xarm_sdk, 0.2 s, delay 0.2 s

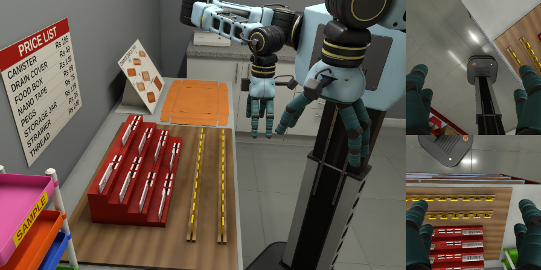R 340 -111 347, 4 7 -100, 74 67 8, 112, tips 19 -66 131, 19 66 131, -19 66 131, -19 -66 131. L 539 134 491, 0 0 -100, 0 -100 0, 112, tips 19 66 131, 19 -66 131, -19 -66 131, -19 66 131. Base. Camera 1027 304 774, -64 -57 -51, -68 73 4
right.set_servo_cartesian([339.9, -110.8, 347.0, 175.3, -1.4, 132.3])
right.set_gripper_position(850)
right.move_thumb(18.6, -66.0, 131.1)
right.move_index(18.6, 65.9, 131.1)
right.move_middle(-18.6, 65.9, 131.1)
right.move_ring(-18.6, -65.9, 131.1)
left.set_servo_cartesian([538.9, 134.2, 491.5, -180.0, 0.1, 0.0])
left.set_gripper_position(850)
left.move_thumb(18.6, 66.1, 131.0)
left.move_index(18.6, -66.1, 131.0)
left.move_middle(-18.6, -66.1, 131.0)
left.move_ring(-18.6, 66.1, 131.0)
base.move(0.0, 0.0, 0.0)

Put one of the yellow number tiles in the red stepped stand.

right.set_servo_cartesian([341.2, -115.5, 328.2, 174.2, -3.0, 125.6])
right.set_gripper_position(699)
right.move_thumb(18.6, -53.5, 131.3)
right.move_index(18.6, 54.4, 131.1)
right.move_middle(-18.6, 54.4, 131.1)
right.move_ring(-18.6, -54.4, 131.1)
left.set_servo_cartesian([538.8, 134.3, 491.5, -179.9, 0.1, 0.0])
base.move(-0.2, 0.1, 0.0)
